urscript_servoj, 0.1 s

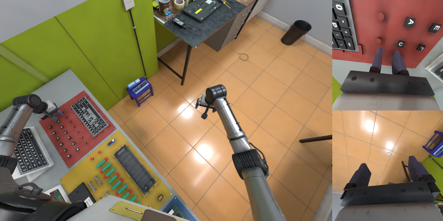R joints 37 14 -42 73 33 -95 33, 565 -139 59, 0 0 -100, 0 100 0, 94. L joints -11 59 8 64 65 -74 31, 293 725 39, 0 -1 -100, -86 52 0, 26. Torso joints 453. Camera 214 14 773, 35 9 -93, 26 -97 0
servoj([0.6539, 0.2435, -0.7291, 1.2736, 0.5822, -1.6565, 0.5818]) # right
rq_move(0) # right
servoj([-0.2007, 1.0366, 0.1447, 1.1167, 1.1308, -1.2848, 0.5440]) # left
rq_move(184) # left
set_torso([0.453])

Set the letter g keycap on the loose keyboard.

servoj([-0.1483, 1.0410, 0.1321, 0.9854, 1.1432, -1.2649, 0.4342]) # left
